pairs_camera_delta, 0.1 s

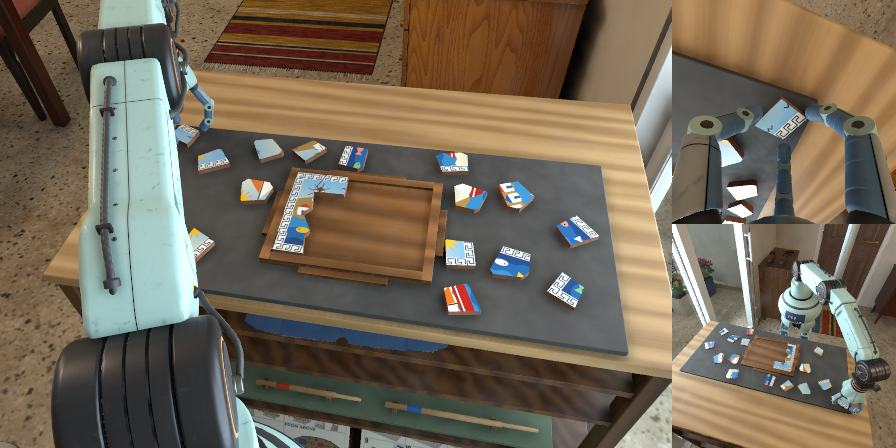R -298 -191 1102, 5 67 74, 39 -70 60, 57, tips 0 -37 147, 31 18 147, -31 18 147. Base. Camera 718, -5 -66 -75

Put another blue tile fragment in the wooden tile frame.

position x=+0 y=+3 z=+4 rotation rx=+0.2 ry=-0.1 rz=+0.0 thumb thumb_x=+0 thumb_y=+0 thumb_z=+0 index index_x=+0 index_y=+0 index_z=+0 middle middle_x=+0 middle_y=-1 middle_z=+0
